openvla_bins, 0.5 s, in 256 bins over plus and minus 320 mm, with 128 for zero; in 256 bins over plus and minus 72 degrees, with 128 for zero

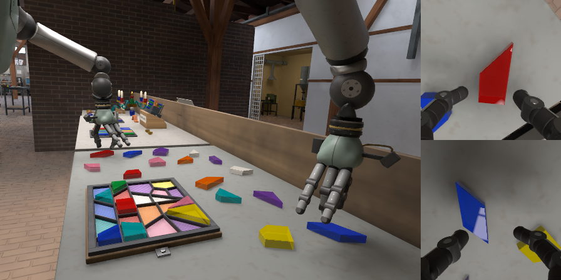R 250 134 548, -8 98 16, -69 6 -72, 52, tips 0 -36 145, 23 102 129, 0 34 147, -23 102 129. L -430 19 1101, -1 99 17, -90 -8 42, 52, tips 0 36 145, 23 -103 129, 0 -34 147, -23 -101 131. Base. Camera 298, 5 -98 -19

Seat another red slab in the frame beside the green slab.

128 128 128 128 128 128 106 128 128 128 128 128 128 128 128 128 128 128 128 126 137 129 128 127 127 99 128 127 128 128 128 128 128 129 128 128 128 128 128 128 128
